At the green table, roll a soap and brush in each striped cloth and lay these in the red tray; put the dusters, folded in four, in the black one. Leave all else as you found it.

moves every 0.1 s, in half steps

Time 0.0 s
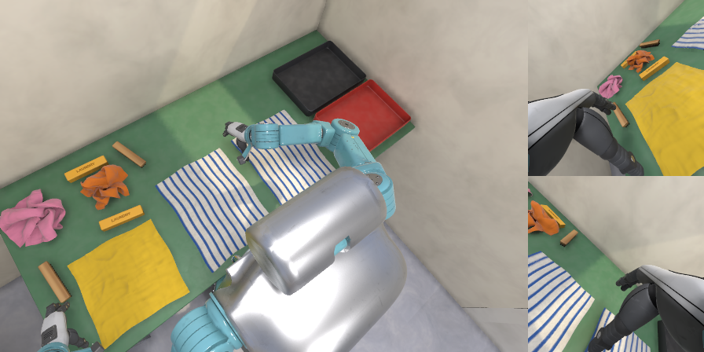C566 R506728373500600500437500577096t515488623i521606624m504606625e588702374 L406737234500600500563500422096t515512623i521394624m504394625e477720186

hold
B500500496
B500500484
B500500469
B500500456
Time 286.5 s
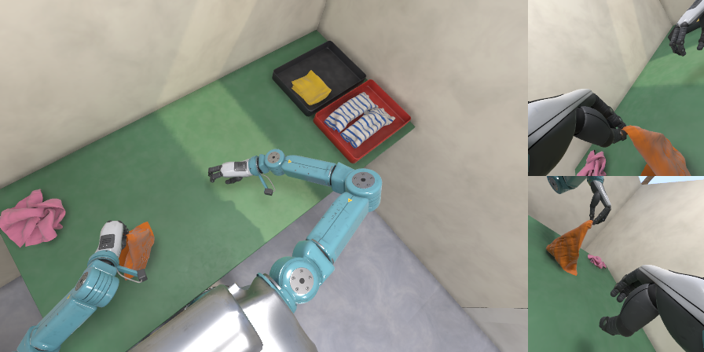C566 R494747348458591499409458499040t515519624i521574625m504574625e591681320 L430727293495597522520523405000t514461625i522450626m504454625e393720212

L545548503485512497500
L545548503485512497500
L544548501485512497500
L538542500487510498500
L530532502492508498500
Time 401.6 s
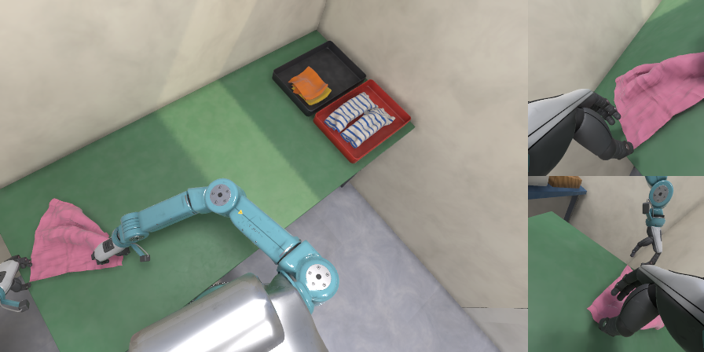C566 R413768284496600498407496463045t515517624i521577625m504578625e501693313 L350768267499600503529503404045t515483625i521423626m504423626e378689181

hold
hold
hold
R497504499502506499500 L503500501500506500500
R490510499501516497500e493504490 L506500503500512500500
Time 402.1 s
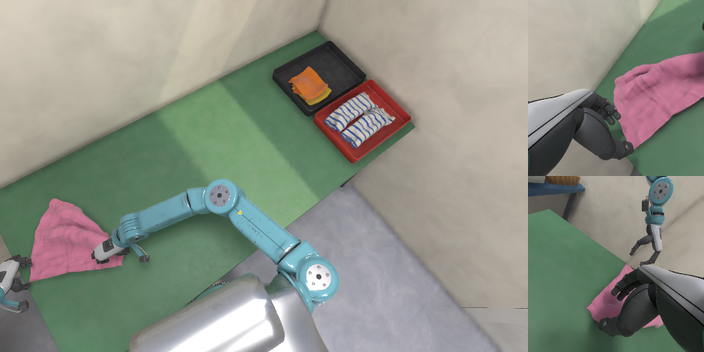C566 R413768284497600499406496465045t515517624i521577625m504578625e500693313 L350768267499600503527503404045t515483625i521423626m504423626e378689181

R484514495499524498500e490514485 L509500504500518500500
R481518494501528497500e490520481 L512500505500520500500
R482518496501530497500e489524479 L514500504500522500500
R482518496502532499500e490530478 L514502504500522500500
R480518497502532499500e490534473 L514500504500524500500
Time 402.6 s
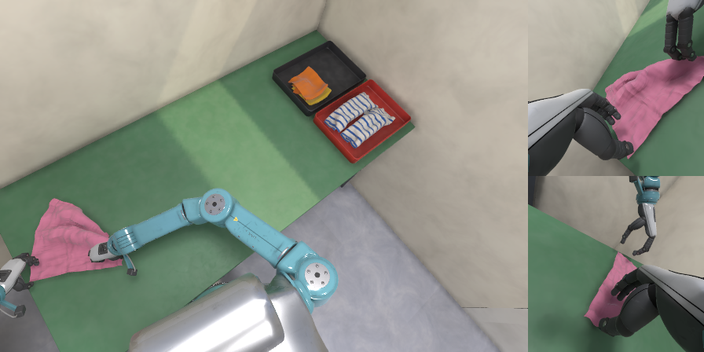C566 R408773283499600500400499493045t515517624i521577625m504578625e497699308 L354768268500600504507504400045t515483625i521423626m504423626e378690182

R481518494500532500500e490536469 L513500507500524500500
R485518497500526500500e492532473 L511500503500524500500
R487516498502518499500e494526476 L513500502500526500500
R493516499502510499500e497522481 L513500502500530500500
R497516499500504500500e501518488 L511500503500532500500
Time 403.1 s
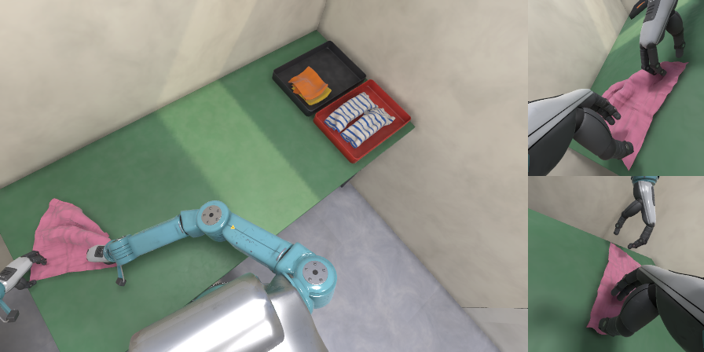C566 R405778282500600500401500511045t515517624i521577625m504578625e495707301 L357768269500600504482504402045t515483625i521423626m504423626e378692185

R500514500e502516492 L510500501500532500500
R502514499e502518492 L511500503500530500500
R501514502500500500500e504516491 L510500501500530500500
R501516502e502518492 L510502501500530500500
R499516498e501518490 L507502501500526500500
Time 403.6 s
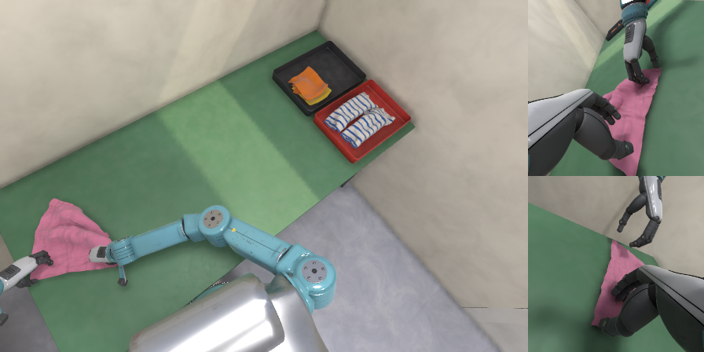C566 R405782282500600500401500511045t515517624i521577625m504578625e496711298 L360768270501600504455504411045t515483625i521423626m504423626e378695190

R500516500e501516490 L504500500497522499500
R500512500e503514489 L502498499498518501500
R500510500e502512492 L500500500500512500500
Re502508495
hold
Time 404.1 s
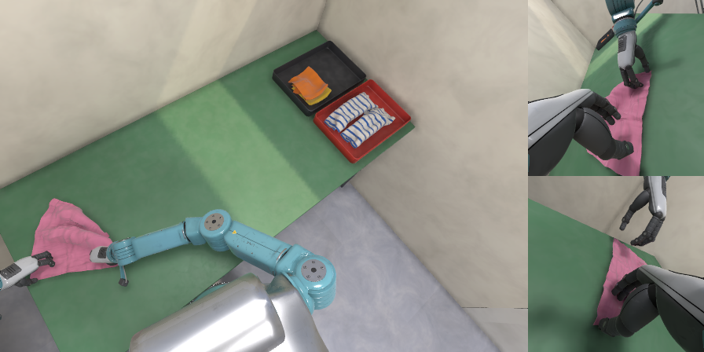C566 R405784282500600500401500511046t515516624i521577625m504578625e497714296 L360768270502600503445504416045t515483625i521423626m504423626e378696194

hold
hold
Ri500501500m500500501
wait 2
L498500501
hold
Rt501501500
hold
Rt501503500i500497500m500497500
Rt500505500i500495500m500495500
hold
Rt500505500i500495500m500495500
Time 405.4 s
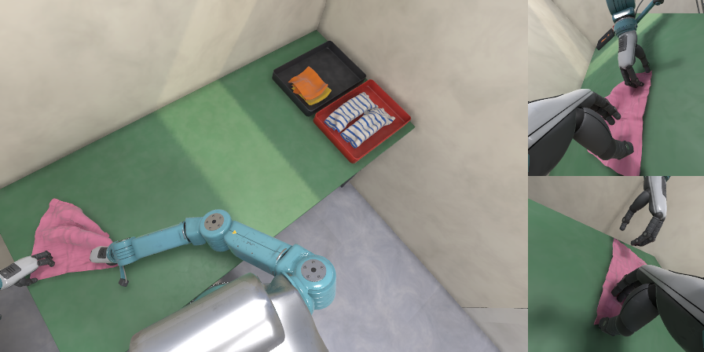C566 R405783282500600500401500511040t515518624i521574625m504573625e497715296 L360768270502600503445504416045t515483625i521423626m504423626e378696194

Rt500505500i500495500m500495500
Ri500495500m500495500
Rt500505500i500495500m500495500
Rt500505500i500495500m500495500
Rt500506500i500495500m500495500
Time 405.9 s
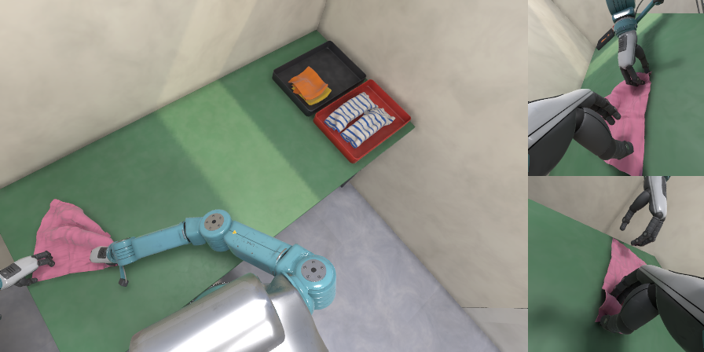C566 R405783282500600500401500511029t515522625i521567625m504566625e497714296 L360768270502600503445504416045t515483625i521423626m504423626e378696194

Rt500506500i500495500m500495500
Rt500506500i500495500m500495500
Rt500506500i500495500m500495500
Rt500507500i500495500m500495500
Rt501507500i500494500m500495500
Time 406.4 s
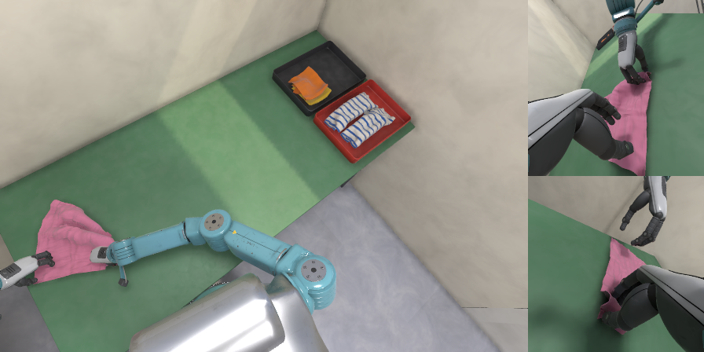C566 R405783282500600500401500511016t515528625i521560626m504559625e497714296 L360768270502600503445504416045t515483625i521423626m504423626e378696194

Rt501507499i500494500m500495500
Rt501508499i500494500m500495500
Rt500507500i500494500m500495500
Rt500505500i500494499m500494500
Rt500506500i500493499m500494500
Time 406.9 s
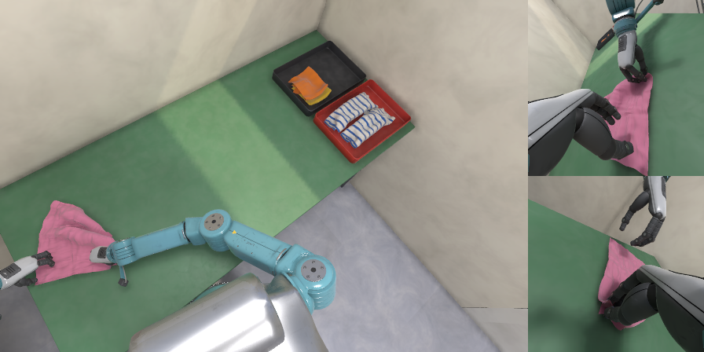C566 R404783282499600500401499511001t515536625i521552626m504552626e497714296 L360768270502600503445504416045t515483625i521423626m504423626e378696194

Rt500508499m500494499
Rt501507498i499495498m500498499
Rt501513496i499491497m501496498
Rt502519494i498488495m501494497
Rt502519494
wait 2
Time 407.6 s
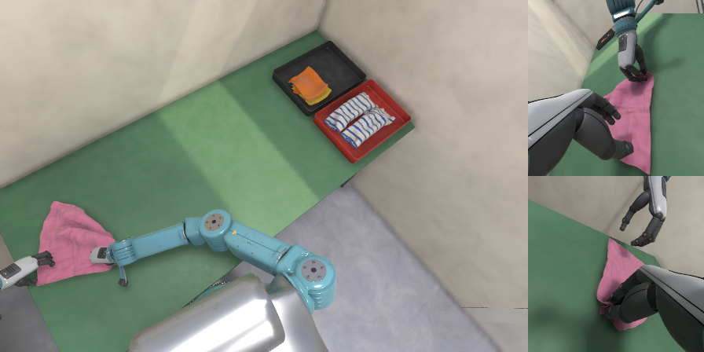C566 R405783282500600500401500511000t514537625i521551626m504549626e497714296 L360768270502600503445504416045t515483625i521423626m504423626e378696194

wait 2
R503498501
R504488503e507504508
R509480504e512510514
R516478505
R525484505
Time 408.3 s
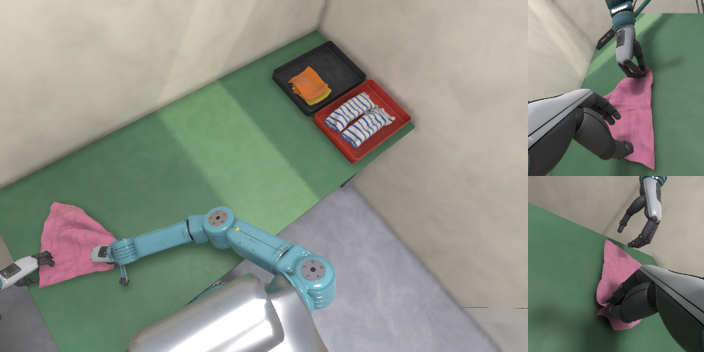C566 R406780282500600500401500511000t514537625i521550626m504550626e499716299 L360768270502600503445504416045t515483625i521423626m504423626e378696194

R533490507
R539496509
R541496509
R541498508
R538498507
